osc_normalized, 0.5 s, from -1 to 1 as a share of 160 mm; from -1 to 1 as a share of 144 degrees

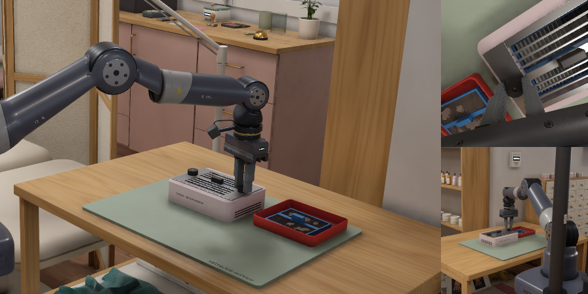R 689 -205 81, 0 0 -100, 10 99 0, 24. Camera -476 -1352 688, 65 69 -30, 74 -67 6

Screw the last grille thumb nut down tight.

[0.005, 0.005, -0.004, 0.000, -0.003, 0.288, 0.29]
